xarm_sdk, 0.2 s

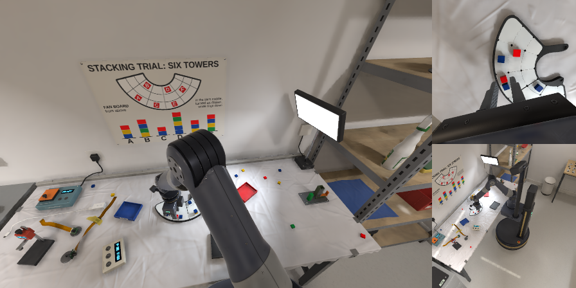R 454 268 44, 0 1 -100, 98 -20 0, 28. Base. Head -8 38. Camera 27 143 758, 78 -11 -62, -14 -99 0
arm.set_servo_cartesian([453.6, 268.2, 44.1, 179.8, -0.4, 78.4])
arm.set_gripper_position(214)
base.move(0.0, 0.0, 0.0)
head.move(-7.9, 37.9)

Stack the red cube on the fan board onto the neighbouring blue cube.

arm.set_servo_cartesian([454.2, 268.1, 29.3, 179.9, -0.3, 78.9])
